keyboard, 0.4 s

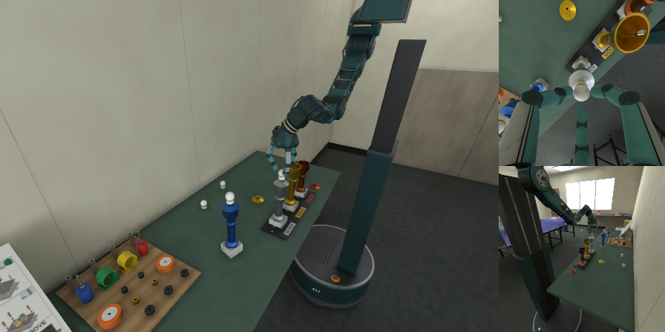R 126 418 770, 1 100 0, 94 0 -35, 34, tips 0 -25 152, 22 13 152, -22 13 152. Base. Camera 697, 0 47 88, 100 -1 0

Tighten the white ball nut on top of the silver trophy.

> w1 q46
